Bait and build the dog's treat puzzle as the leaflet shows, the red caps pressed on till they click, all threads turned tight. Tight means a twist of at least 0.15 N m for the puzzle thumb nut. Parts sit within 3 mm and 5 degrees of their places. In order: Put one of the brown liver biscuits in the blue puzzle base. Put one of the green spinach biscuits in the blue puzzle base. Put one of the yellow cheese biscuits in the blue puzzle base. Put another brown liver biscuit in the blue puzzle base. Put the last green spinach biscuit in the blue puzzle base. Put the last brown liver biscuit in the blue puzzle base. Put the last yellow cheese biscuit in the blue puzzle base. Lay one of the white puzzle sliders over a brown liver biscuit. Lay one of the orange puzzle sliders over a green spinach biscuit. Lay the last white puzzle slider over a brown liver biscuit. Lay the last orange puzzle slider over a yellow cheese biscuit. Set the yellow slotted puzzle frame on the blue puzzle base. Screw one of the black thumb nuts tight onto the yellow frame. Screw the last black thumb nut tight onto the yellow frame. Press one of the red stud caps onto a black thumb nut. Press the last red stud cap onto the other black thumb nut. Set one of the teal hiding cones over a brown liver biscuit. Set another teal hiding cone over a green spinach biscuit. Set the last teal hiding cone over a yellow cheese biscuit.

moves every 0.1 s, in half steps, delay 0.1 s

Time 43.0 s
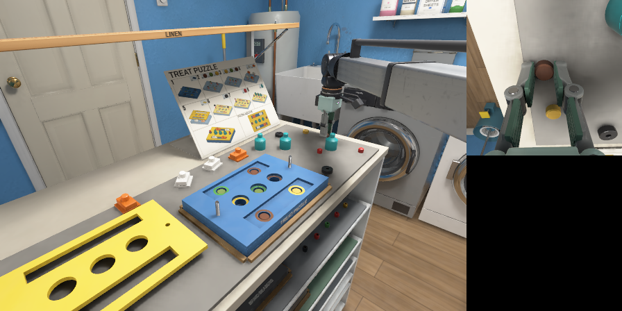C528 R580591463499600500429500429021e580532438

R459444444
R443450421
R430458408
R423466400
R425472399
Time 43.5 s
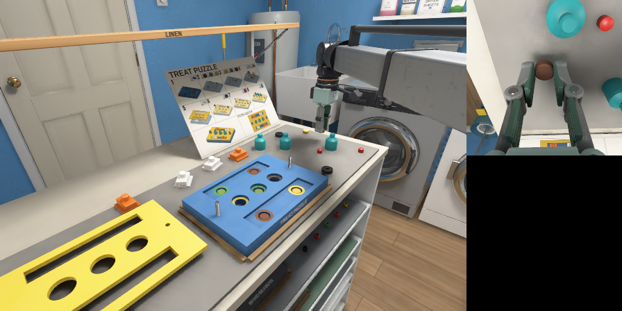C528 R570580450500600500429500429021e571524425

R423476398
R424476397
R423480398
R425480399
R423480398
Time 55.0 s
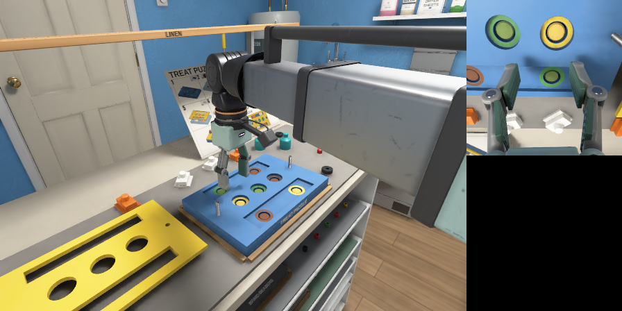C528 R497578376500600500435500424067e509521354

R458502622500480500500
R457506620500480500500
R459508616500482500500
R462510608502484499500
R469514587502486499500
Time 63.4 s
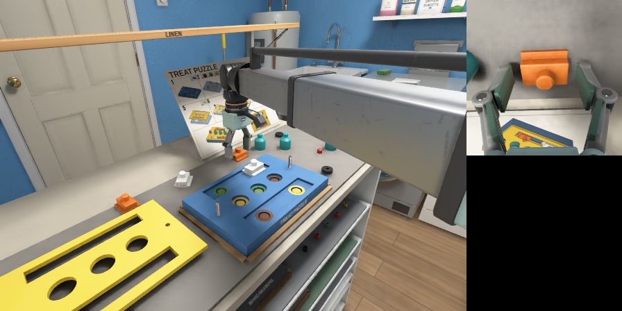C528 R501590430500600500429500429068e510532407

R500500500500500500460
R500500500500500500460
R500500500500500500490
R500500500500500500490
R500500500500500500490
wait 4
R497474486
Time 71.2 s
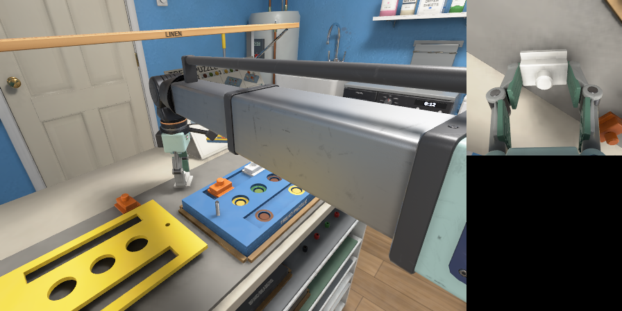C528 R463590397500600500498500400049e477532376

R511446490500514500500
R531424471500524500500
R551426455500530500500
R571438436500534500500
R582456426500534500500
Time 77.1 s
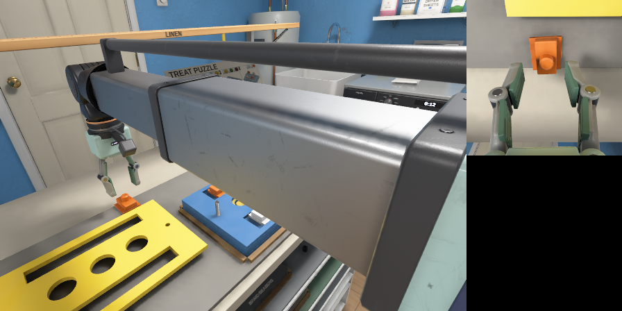C528 R434581373500600500432500427046e452524355

R496544500
R499528498
R500516500
hold
hold
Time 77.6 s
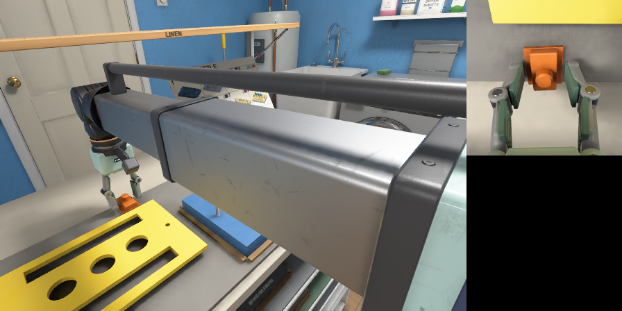C528 R433590373500600500432500426046e451532355

R500500500500500500460
R500500500500500500460
R500500500500500500460
R500500500500500500462
hold
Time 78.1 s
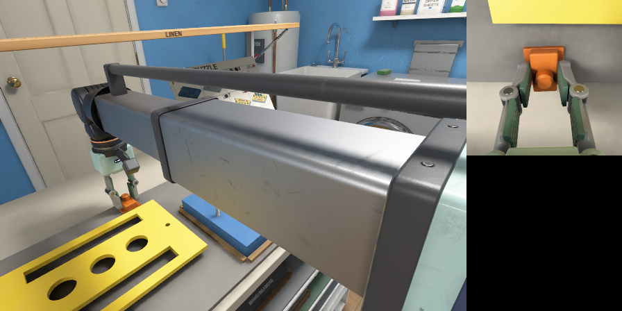C528 R433590373500600500432500426027e451532356

hold
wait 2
R506472499500492500500
R518446500500480500500
R545430500500470500500
R570434501500462500500
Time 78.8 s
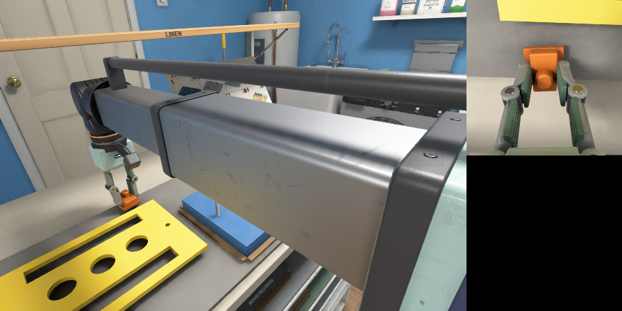C528 R435585373500600500436500423027e452528355

R592446501500458500500
R601460501500456500500
R607474500500456500500
R608482502500456500500
R610488501500458500500
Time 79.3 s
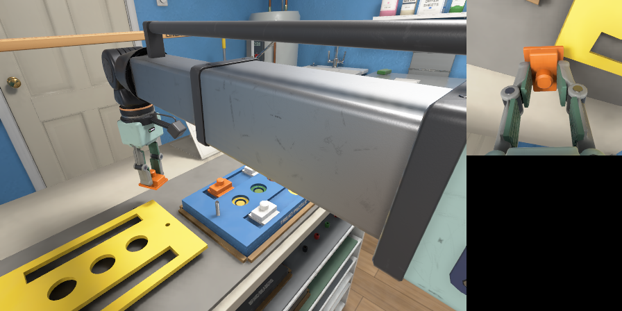C528 R454574374500600500465500407027e471518355

R608490502502458499500
R610494501502456499500
R611496503501456497500
R611496503499456498500
R611496503500456500500
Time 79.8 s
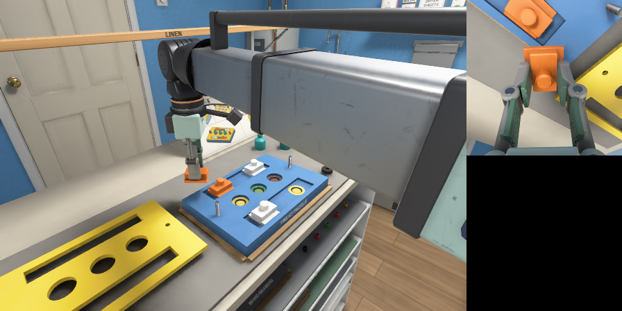C528 R480572374500600500499500400027e494516353

R610496501500456500500
R610496501500458500500
R610496501499458498500
R610498501499456498500
R610500501502456499500
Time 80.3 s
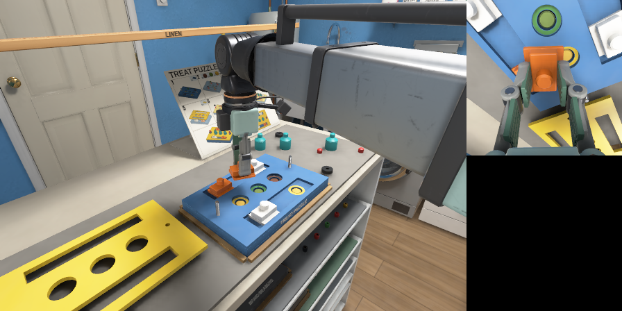C528 R505571375499600500532500405027e517515353

R608504502502456499500
R603516500502458499500
R592528501499462498500
R565538501499468498500
R538540501500476500500
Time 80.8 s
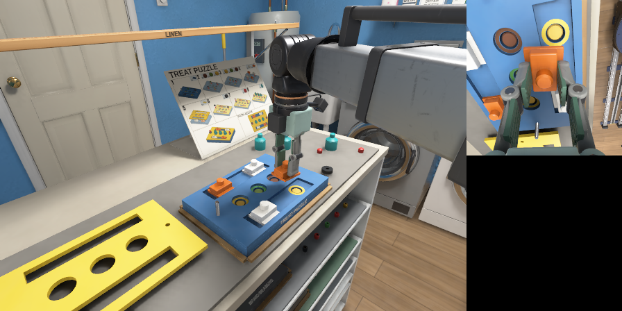C528 R531574375500600500564500423027e540519352

R516528501500486500500
R506514499
hold
hold
hold
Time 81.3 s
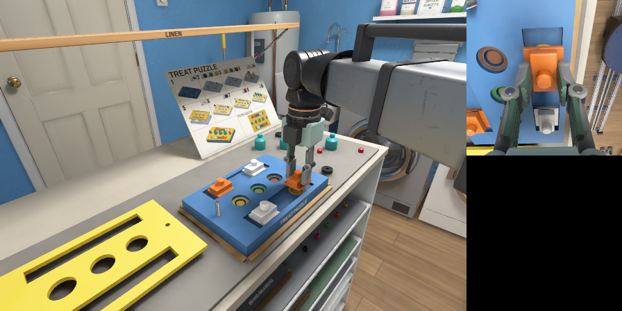C528 R535579375500600500570500429027e542522351

R498506501500498500500
R498514501
R498522501
R500526500
R500520500
R500512500500500500510
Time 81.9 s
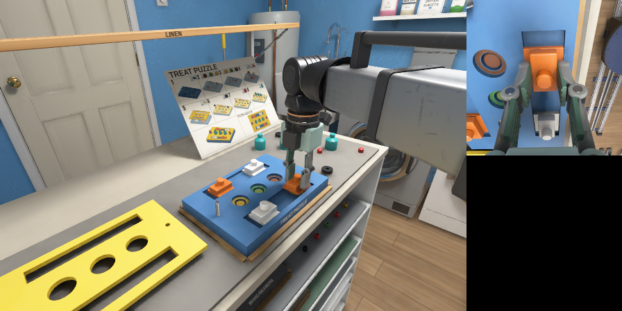C528 R534582375500600500571500430027e542525352

R500504500500500500509
hold
hold
hold
hold
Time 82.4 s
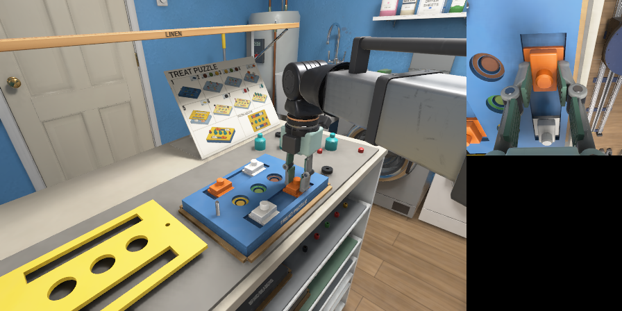C528 R534584375500600500571500430027e542526352

hold
hold
R500472500
R495446498500504500508
R472436485500518500500
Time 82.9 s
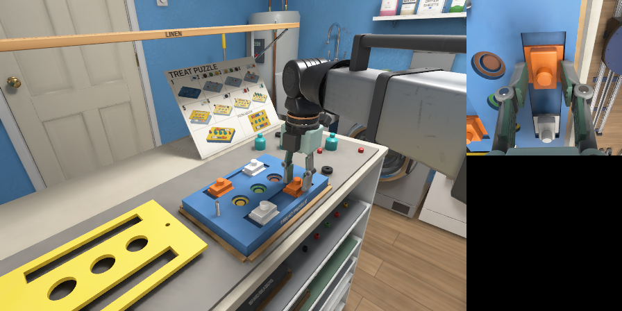C528 R534581375500600500571500430036e542525352

R446448471500532500519
R425466461500540500500
R416480457500542500510
R412490454500542500500
R410494453500542500510
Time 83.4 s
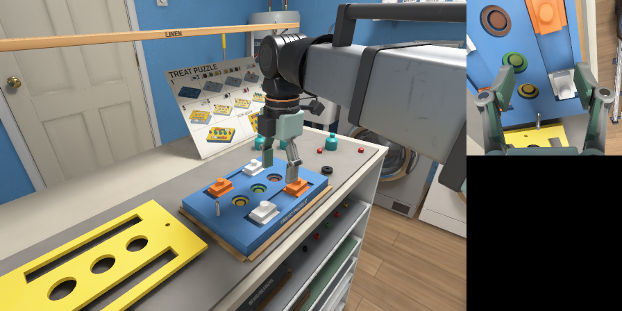C528 R520572368500600500550500414065e532516346

R410498453500542500500
R410502453500542500511
R412504452498542501500
R412504452498542501511
R412504454498542501500
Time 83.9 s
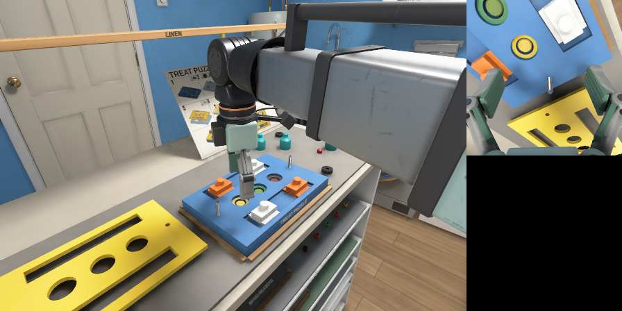C528 R500572357500600500519500402089e514516336

R411504455501542502500
R411506455501542502500
R410504453500542500500
R412504452498542501500
R412504452498542501500
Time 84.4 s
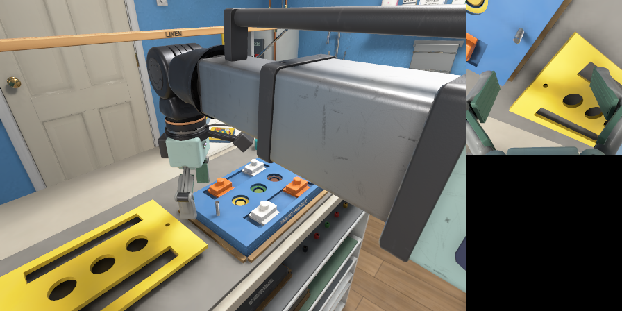C528 R479573346501600500485500401096e497517328

R412504454501542502500
R411504455501542502500
R411506455500542500500
R411508455498542501500
R412512454498542501500
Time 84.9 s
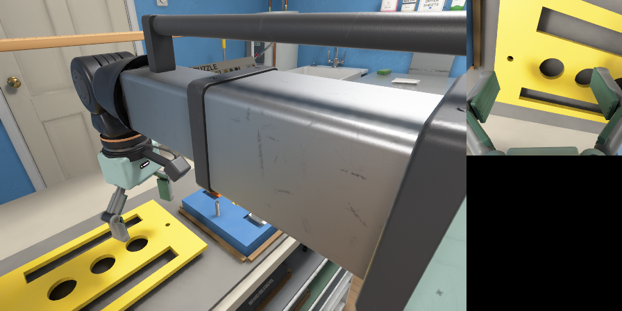C528 R459574336501600500453501412096e479518319

R418516456499540503500
R436526465500534500500
R454530476500528500500
R476524487
hold
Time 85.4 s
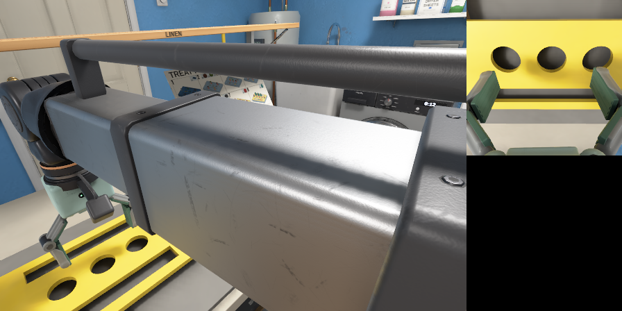C528 R443579327501600500431501428096e464522312

R497502499
hold
hold
R496526500500502500500
R491550500
R491560500
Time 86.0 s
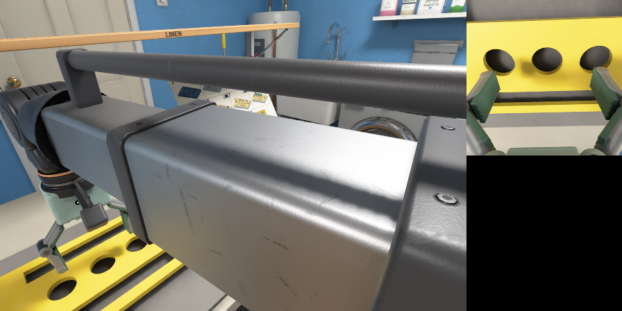C528 R442582327500600500429500429096e462524312

R496550500
R499532498
R499518498
hold
hold
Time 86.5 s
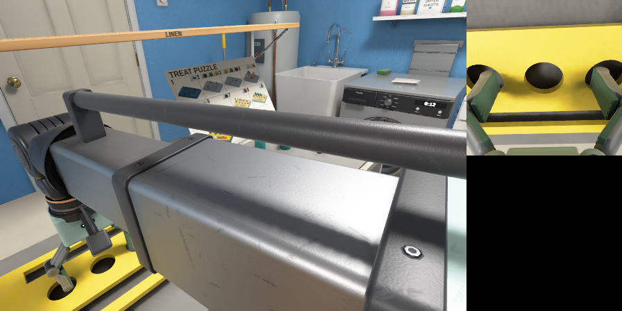C528 R441591327500600500429500429096e461532312

R500500500500500500460
R500500500500500500460
R500500500500500500460
R500500500500500500460
R500500500501500502490
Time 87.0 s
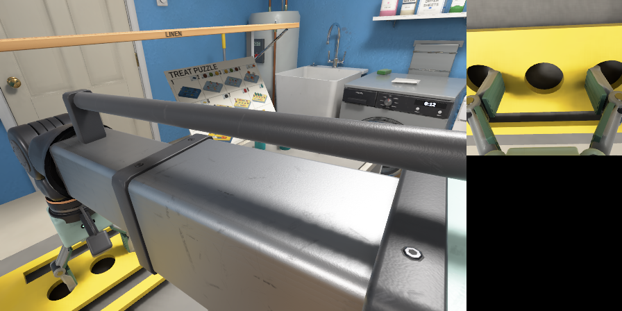C528 R441591327501600500429501429083e461533312

R500500500501500502490
R500500500498500501490
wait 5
R504474503
R510446506
R528420520
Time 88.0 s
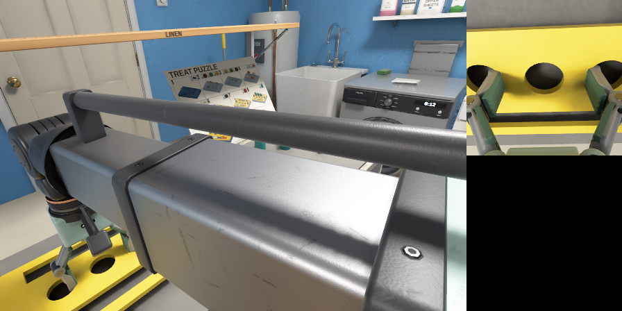C528 R441590327500600500429500429083e461532312

R550414533
R571428549
R585446558
R594466563502500499500
R598478567
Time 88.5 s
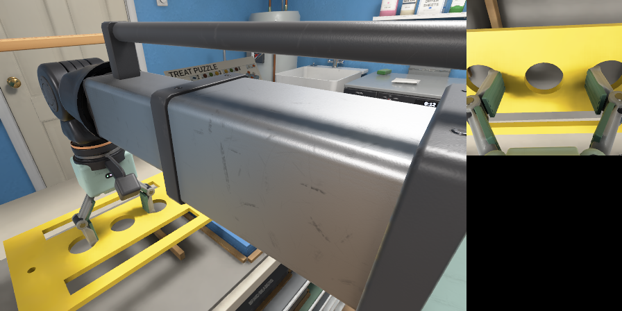C528 R453574335500600499429499429083e472518319

R599488569
R599496569
R599502569
R600504567
R601504568
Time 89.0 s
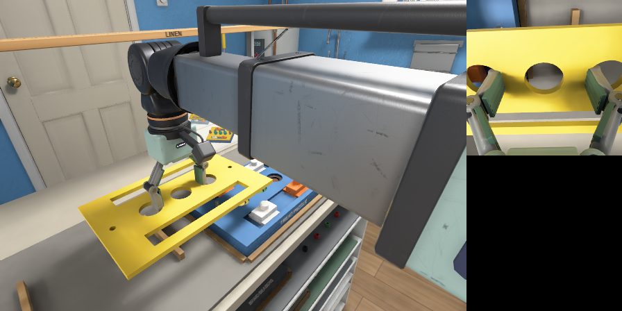C528 R476572351500600500429500429083e492516332

R599502569
R599504569
R595504567
R590506560
R579508555
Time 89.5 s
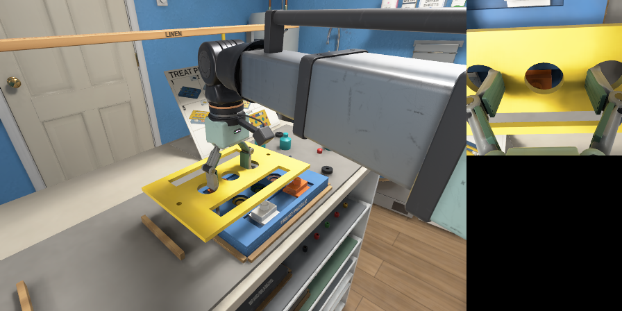C528 R499573367500600500429500429083e511517345

R562512543
R545514531
R526510516
hold
hold
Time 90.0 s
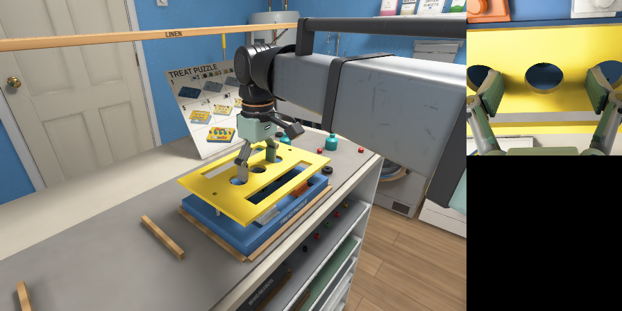C528 R512576376500600500429500429083e522520353

hold
R500502500
R498508501
R498522501
R499534498
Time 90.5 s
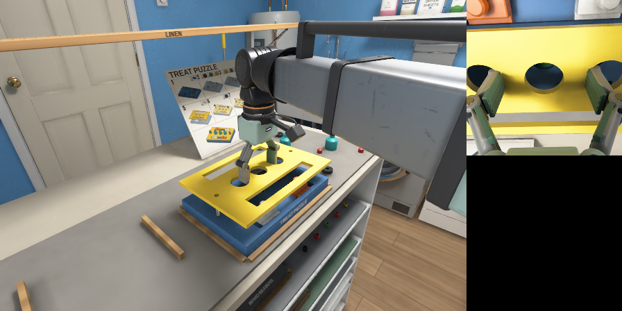C528 R512577376500600500429500429083e522521354

R499538498
R500534500
R500526500
R500520500
R500512500
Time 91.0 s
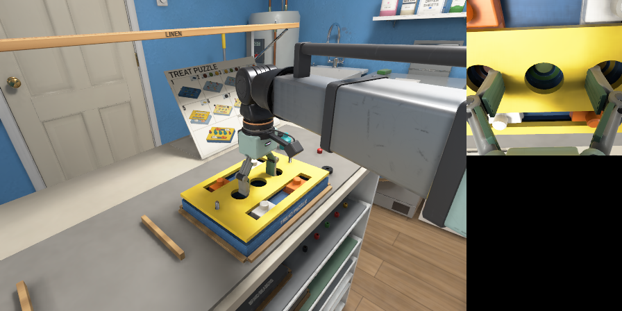C528 R512585376500600500429500429083e522527354

R500508500500500500513
hold
R502500499
hold
hold
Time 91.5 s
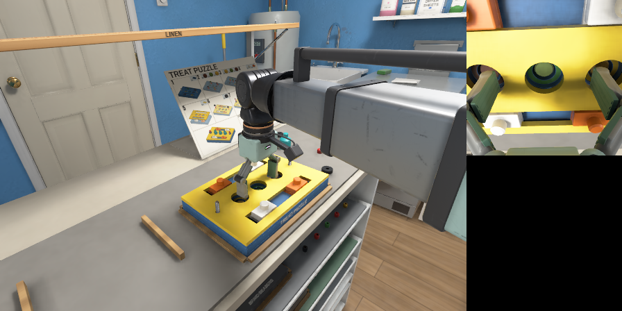C528 R512587376500600500429500429096e522529354

hold
R500472500500496500500
R504442503500490500487
R518424509500476500500
R537426520500464500475
R558444531500458500500
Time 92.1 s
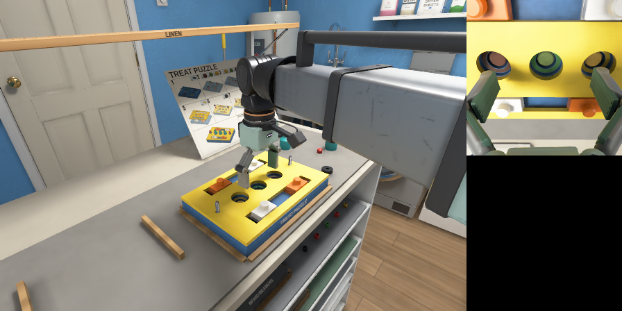C528 R513579377500600500434500425096e523522354

R571464539500456500472
R579482543500456500500
R582494544500456500487
R582504544500456500500
R582510544500454500500
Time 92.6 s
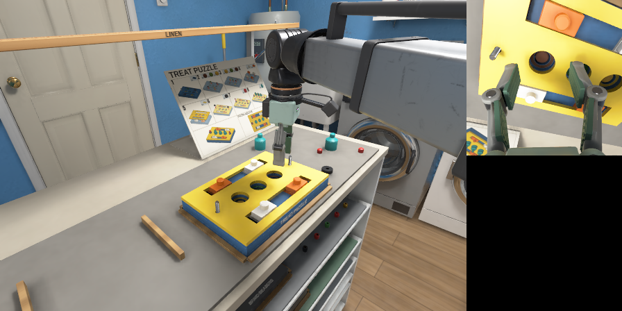C528 R529570386500600500463500407047e537515362

R583514546500454500500
R585514545499456498500
R582516544501456497500
R581520542502456499500
R577530542502456499500
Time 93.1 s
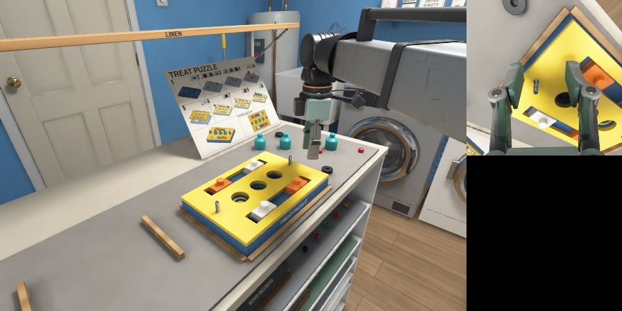C528 R548573396500600500498500400047e553518372

R572540538500456500500
R553548530500460500500
R534550519500468500500
R516534510502480499500
hold
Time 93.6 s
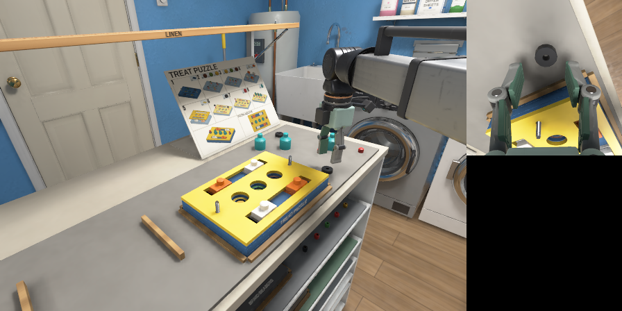C528 R562582404499600500531500405047e565525379

R502502499
hold
hold
R494514496
R489526492
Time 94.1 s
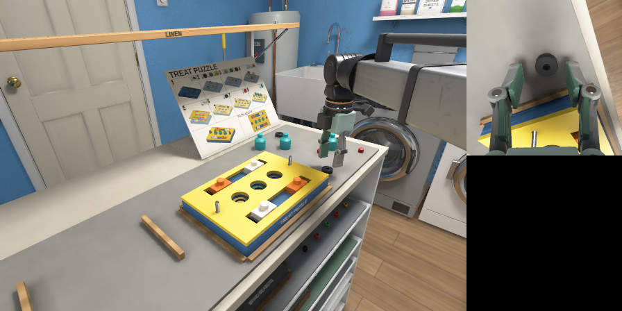C528 R563585404500600500534500406047e566527379

R489534492
R496532496
R499522498
R500512500
R500506500
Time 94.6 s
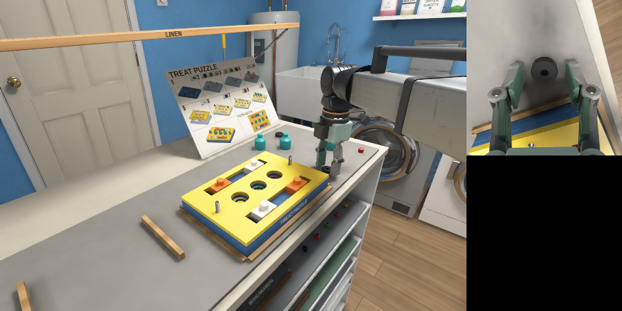C528 R562591403500600500534500406047e564532378

hold
R500502500500500500460
R500500500500500500460
R500500500500500500460
R500500500500500500461
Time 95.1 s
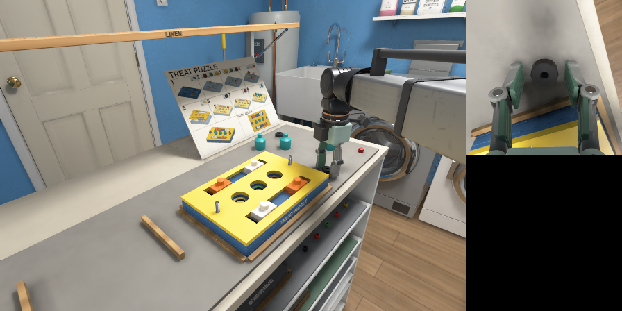C528 R562592403500600500534500406039e564533378

hold
hold
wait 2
R497470499500490500500
R490442498500478500500
R471426496500466500500
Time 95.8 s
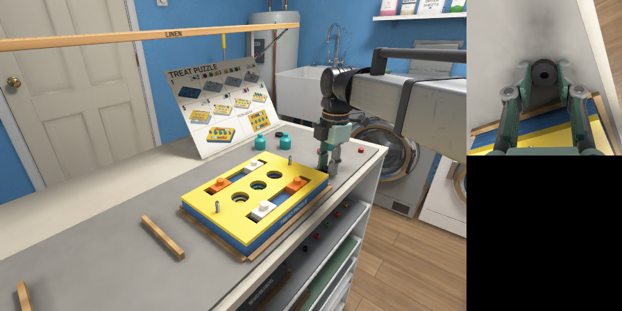C528 R562590403500600500536500407029e564532378

R452430493500458500500
R434442493500456500500
R423454489500454500500
R419466489500456500500
R418476487498456501500
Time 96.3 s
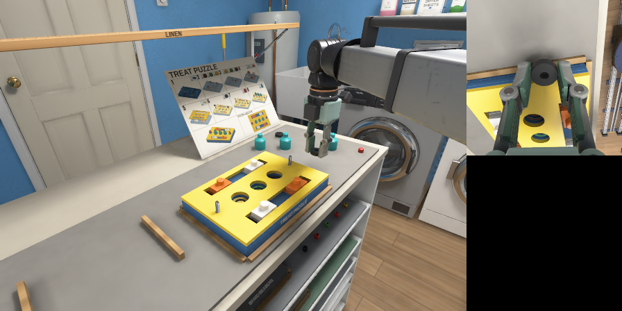C528 R550575401500600501563501422029e555519376

R426488490498462501500
R441496494500470500500
R464502495500482500500
hold
hold
